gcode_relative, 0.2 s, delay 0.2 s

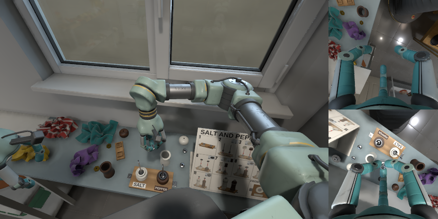R 417 -102 239, -20 1 -98, 48 87 -9, 9, tips 0 -13 146, 11 6 146, -11 7 146. L 374 239 380, 1 0 -100, -92 -40 0, 60, tips 0 38 147, 33 -19 147, -33 -19 146. Base. Head -21 44. Camera 103 -29 750, 67 -26 -70, -36 -93 0

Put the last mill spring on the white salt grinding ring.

T1 G91 G1 X0.9 Y10.6 Z-11.5 A0.0 B0.0 C0.0 S0.0
T2 G91 G1 X0.0 Y0.8 Z-0.2 A0.0 B0.0 C0.0 S59.8
